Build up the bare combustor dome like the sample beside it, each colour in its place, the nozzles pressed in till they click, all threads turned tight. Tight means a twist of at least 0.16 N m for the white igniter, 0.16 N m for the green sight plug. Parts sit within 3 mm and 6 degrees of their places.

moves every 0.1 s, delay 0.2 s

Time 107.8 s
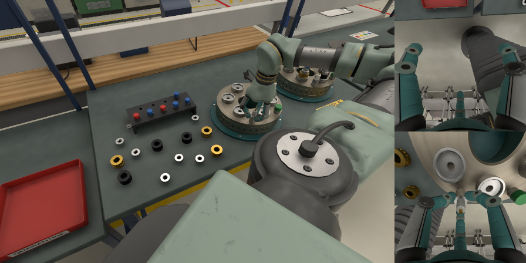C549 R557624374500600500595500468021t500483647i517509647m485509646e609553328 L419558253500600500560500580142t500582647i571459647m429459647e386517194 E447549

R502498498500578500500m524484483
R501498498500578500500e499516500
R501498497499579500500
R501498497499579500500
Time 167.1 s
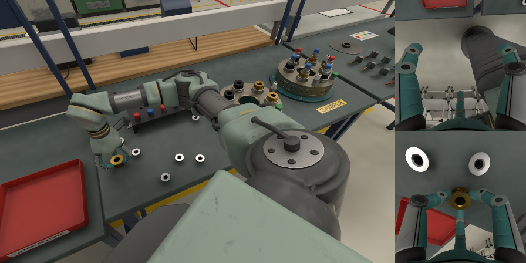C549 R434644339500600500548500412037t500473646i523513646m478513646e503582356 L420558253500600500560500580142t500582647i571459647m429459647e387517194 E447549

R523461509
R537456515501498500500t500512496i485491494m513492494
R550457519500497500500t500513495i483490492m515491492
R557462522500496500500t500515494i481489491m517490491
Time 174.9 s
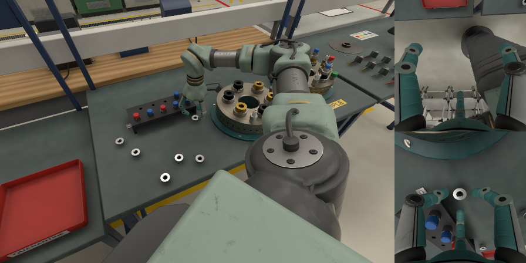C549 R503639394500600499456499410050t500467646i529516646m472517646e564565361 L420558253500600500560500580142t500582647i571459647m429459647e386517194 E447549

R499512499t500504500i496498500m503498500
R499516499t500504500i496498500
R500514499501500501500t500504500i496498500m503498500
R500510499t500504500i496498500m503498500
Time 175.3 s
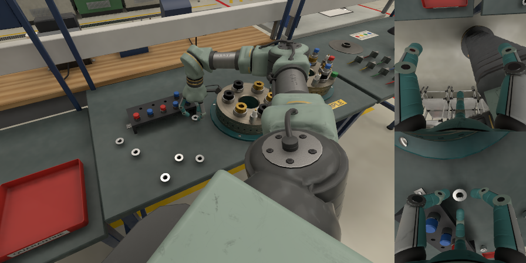C549 R502642394500600499456499410044t500471646i525515646m474515646e563566361 L420558253500600500560500580142t500582647i571459647m429459647e386517194 E447549

R500506499t500504500i496498500
R500502499501500500500t500504500i496498500m503498500
Rt500504500i496498500m503498500
Rt500504500i496498500
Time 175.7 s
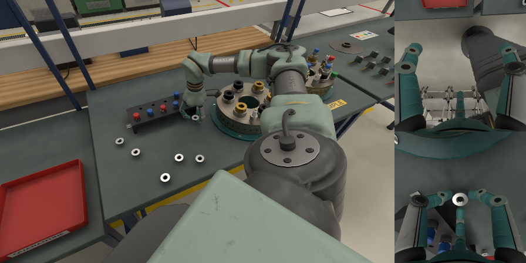C549 R502645394499600500456500410035t500475646i521512646m477513646e563567361 L420558253500600500560500580142t500582647i571459647m429459647e386517194 E447549

Rt500502500i500499500m503498500
R501499498t500499500i501500500m503498501
R501499498m503498501
Rm504498500
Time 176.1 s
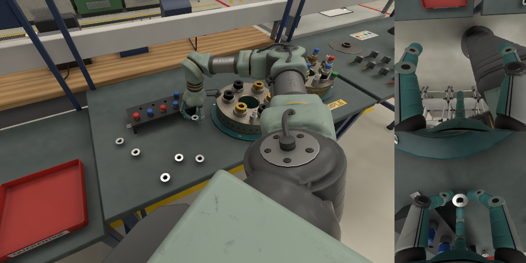C549 R502645394500600500456500410031t500477647i520512647m480511646e563567361 L420558253500600500560500580142t500582647i571459647m429459647e386517194 E447549

Rt500505498i493496497m506497497
Rt500512496i485491493m513493493
Rt500517493i479488489m519489489
Rt500519491i476486486m522487486
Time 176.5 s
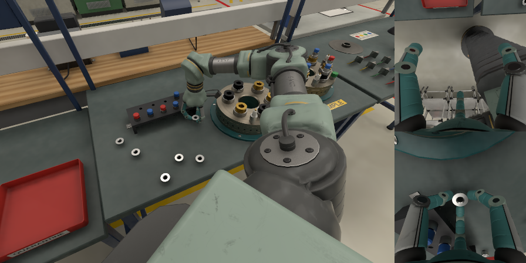C549 R503645394500600500456500410027t500477646i519511646m483510646e563567361 L420558253500600500560500580142t500582647i571459647m429459647e386517194 E447549

Rt500522489i473484483m525486483
Ri474484483
hold
Rm524486484
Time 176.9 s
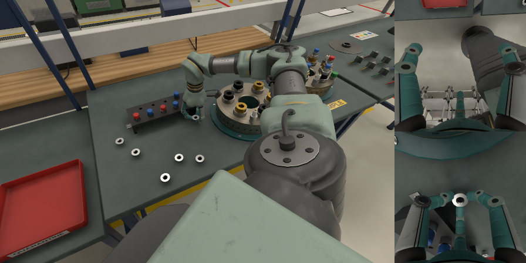C549 R503645394500600500456500410025t500479646i518511646m484509645e563567361 L420558253500600500560500580142t500582647i571459647m429459647e386517194 E447549

hold
R500496499
R501489499
R502478500500499500500
R509463502500497500500
R517450505500494500500
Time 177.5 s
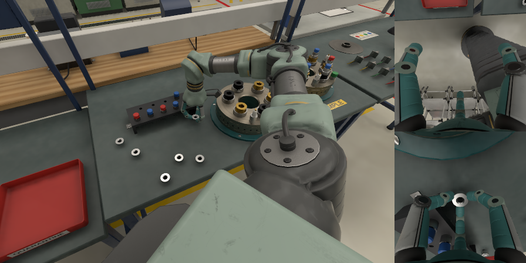C549 R503643394500600500456500410025t500479646i518511646m484509645e563566360 L420558253500600500560500580142t500582647i571459647m429459647e386517194 E447549

R528444509500490500500t500524487i471482479m527485481
R538444513500486500500t500527485i468480476m530483478
R546450517500483500500t500530482i465478472m533481474
R552455520500482500500t500529482
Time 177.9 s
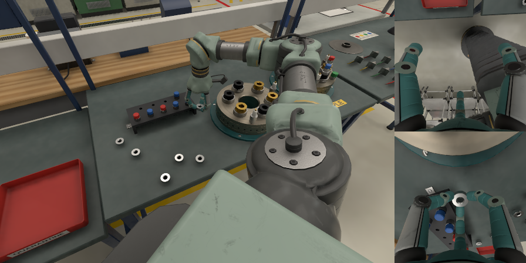C549 R510627397500600500465500406025t500479646i518511646m484509645e570560359 L420558253500600500560500580142t500582647i571459647m429459647e386517194 E447549

R556461521500482500500
R559466522500482500500
R561471523500482500500
R562475524500482499500
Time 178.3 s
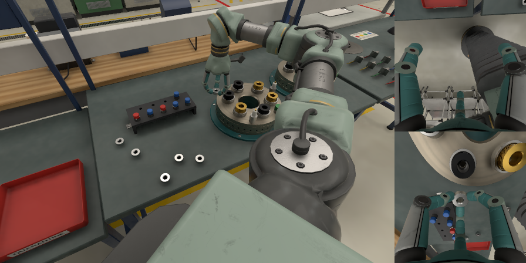C549 R528614404499600500484500401025t500480645i518512646m484510645e579556354 L420558253500600500560500580142t500582647i571459647m429459647e386517194 E447549

R564480524500482499500
R565485524500482499500
R565492524500482500500
R564499524501482500500
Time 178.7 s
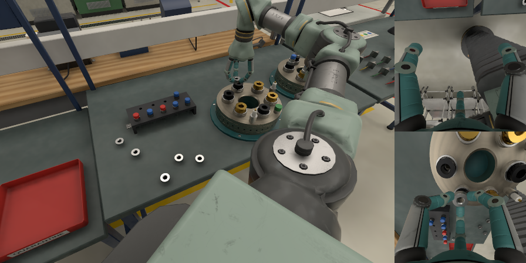C549 R548607413500600500504500400025t500480645i518512646m484510645e583554352 L419558253500600500560500580142t500582647i571459647m429459647e386517194 E447549

R557510521501485500500
R547519517501488499500
R530523510
R516521505501496499500
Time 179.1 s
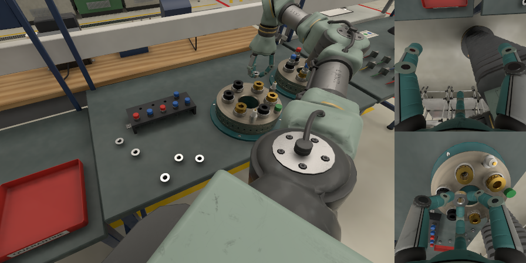C549 R567609421499600500522500402025t500480645i518512646m484510645e583554352 L419558253500600500560500580142t500582647i571459647m429459647e386517194 E447549

R506513501
Rt500526485i468478475m531483478
R500500498500500500500t500521490i474482482m524487485
Rt500520490
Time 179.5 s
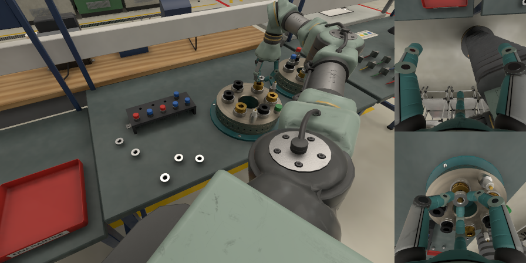C549 R571615422500600500525500403025t500480645i518512646m484510645e582555352 L419558253500600500560500580142t500582647i571459647m429459647e386517194 E447549

hold
R500498498m523487485
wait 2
R500498497
hold
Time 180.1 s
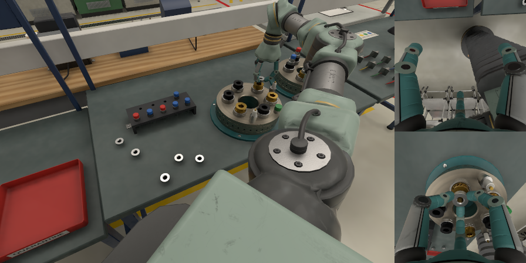C549 R571615422500600500525500403025t500479646i518511646m484510645e582555352 L419558253500600500560500580142t500582647i571459647m429459647e386517194 E447549

hold
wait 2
R499499498
R499500497
R499502497
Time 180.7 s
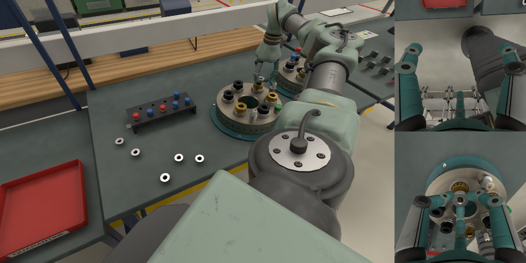C549 R571615422500600500525500403025t500479646i518511646m484510645e582555352 L419558253500600500560500580142t500582647i571459647m429459647e386517194 E447549

R499503497
R500503498500496500500
R500503498501493500500
R500503498501487500500t500524487i471481479m526485483
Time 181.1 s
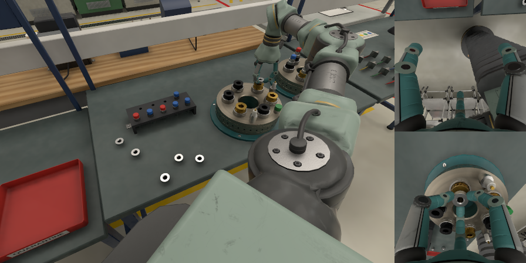C549 R571617422500600500526500403025t500479646i518511646m484510645e582555352 L419558253500600500560500580142t500582647i571459647m429459647e386517194 E447549

R500504498501483500500t500527485i468479475m529483479
R500504498500479500500t500529482i465478471m532481475
R501506498500478500500
R501507499500479500500m533482476
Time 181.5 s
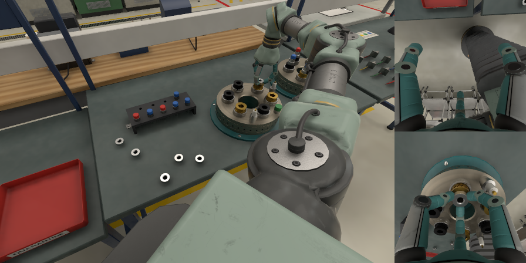C549 R571618422500600501542501409025t500479646i518511646m484509645e583555352 L419558253500600500560500580142t500582647i571459647m429459647e386517194 E447549

R501508499500483500500i466477472
R501505499500489500500
R501505499500494500500
hold
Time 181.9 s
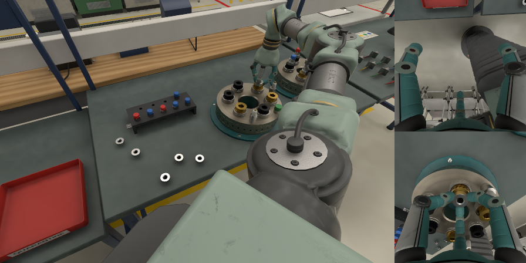C549 R571619422500600501559501419025t500479645i517512645m483508645e583556353 L419558253500600500560500580142t500582647i571459647m429459647e386517195 E447549

hold
hold
Ri467476473m533483477
hold
hold
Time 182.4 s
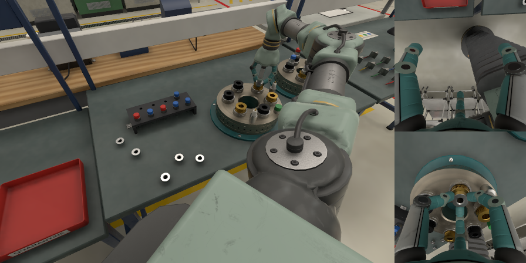C549 R572619423500600501561501421025t500479645i517512645m483509645e583556353 L420558253500600500560500580142t500582647i571459647m429459647e386517195 E447549

hold
R500502499t500525486i470480478m529486481
R500499498t500511495i487490493m513493494
Rt500499500i500500501m500500501
R500498498t500498500i501501500m499501500
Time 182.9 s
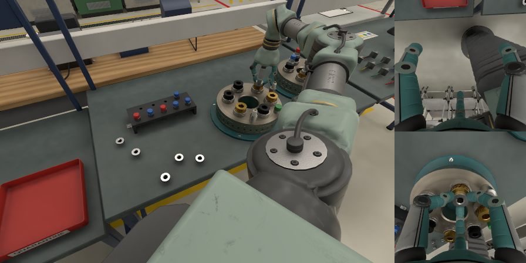C549 R571619423500600501561501421025t500479645i517512645m484509645e583556353 L420558253500600500560500580142t500582647i571459647m429459647e386517195 E447549

R500490498t500498500i502502500m498501500
R499480496t500497500i503502500m497502500
R494464490t500491500i508504500m490506500
R487453482500501500500
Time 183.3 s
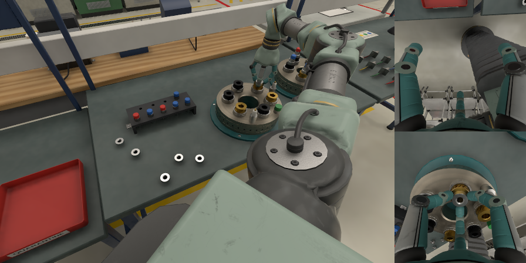C549 R571618422500600500561500421031t500476646i520513646m481510646e583555352 L419558253500600500560500580142t500582647i571459647m429459647e386517194 E447549

R476454468500502500500t500494501i506502501e518494488
R467463457500503500500e521497486
R460478448m499501501e522500484
R457490444499503500500i501500500e520502486
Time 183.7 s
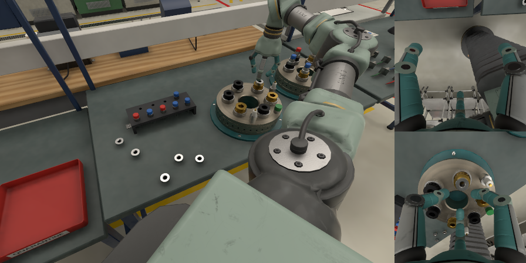C549 R566605416500600501560501420049t500467646i527516646m472516646e589552347 L419558253500600500560500580142t500582647i571459647m429459647e386517194 E447549

R455501442499503500500
R454508441499504500500
R454514441
R455518442499503501500
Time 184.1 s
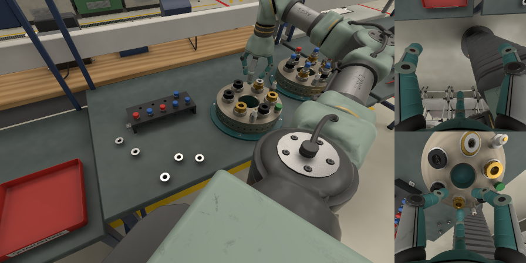C549 R552601398500600501557500418050t500467647i528516647m471516647e595553342 L419558253500600500560500580142t500582647i571459647m429459647e386517194 E447549

R456521443499503501500
R457523444499503501500
R457525445499503501500
R458527446499503501500
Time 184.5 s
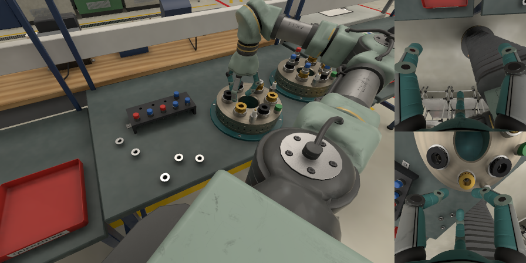C549 R537608380501600501554500416050t500467647i528516647m471516647e596554342 L419558253500600500560500580142t500582647i571459647m429459647e386517194 E447549

R458530446499504501500
R459532447
R461534448499504500500
R462536451
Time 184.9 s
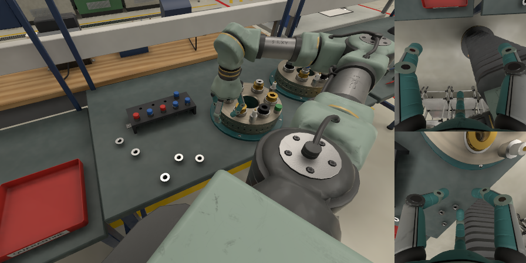C549 R523617363500600500551500414050t500467647i528516647m471516647e590555347 L419558253500600500560500580142t500582647i571459647m429459647e386517194 E447549

R467538456499503500500
R472537462
R480532473500502501500e469508518
R488524483e478505511
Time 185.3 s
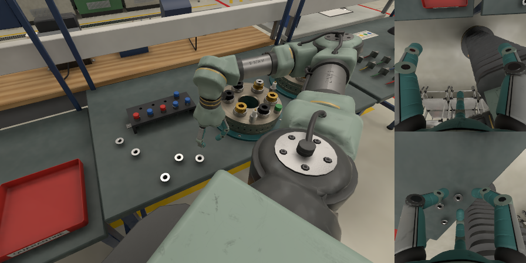C549 R511630348501600500549499413050t500467647i528516647m471516647e578558355 L420558253500600500560500580142t500582647i571459647m429459647e386517194 E447549

R494514491e487503506
hold
hold
hold
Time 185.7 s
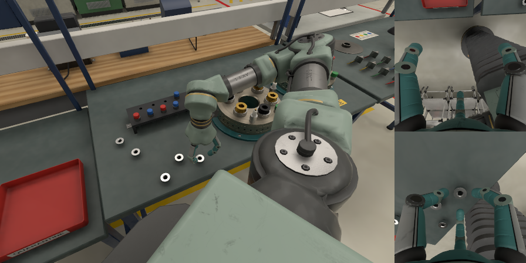C549 R507638342500600500547500412050t500467647i528516647m471516647e573559357 L420558253500600500560500580142t500582647i571459647m429459647e386517194 E447549

hold
hold
hold
R500499500
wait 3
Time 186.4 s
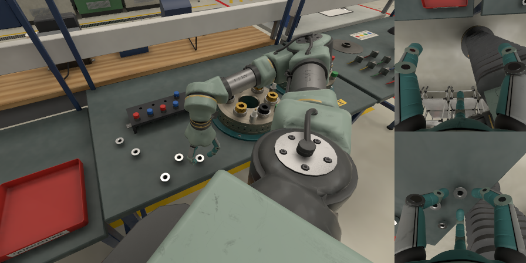C549 R507638342500600499547500412050t500467647i528516647m471516647e573559357 L420558253500600500560500580142t500582647i571459647m429459647e386517194 E447549

R501506499t500504500i496498500m504498500
R501512498t500505500m505497500
R501516498t500505500i496497500m505497500
R500514498t500505500i496497500m505497500
